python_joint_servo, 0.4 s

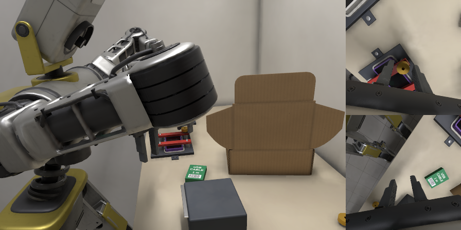R joints 108 18 -91 130 -74 83 -31, 241 -20 112, 0 0 -100, 62 79 0, 32. L joints -44 120 36 128 100 -67 -78, 339 263 52, 0 0 -100, 72 -70 0, 42. Torso joints 362. Base. Camera 333 -579 423, -4 94 -35, 100 1 -9
right.servo_j([1.880, 0.307, -1.591, 2.268, -1.293, 1.443, -0.536])
right.gripper.move(0.032)
left.servo_j([-0.776, 2.093, 0.625, 2.236, 1.738, -1.176, -1.369])
left.gripper.move(0.042)
torso.move(0.362)
base.move(0.000, 0.000, 0.000)

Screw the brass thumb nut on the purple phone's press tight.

right.servo_j([1.881, 0.307, -1.591, 2.268, -1.292, 1.443, -0.536])
left.servo_j([-0.731, 2.128, 0.566, 2.239, 1.757, -1.135, -0.403])
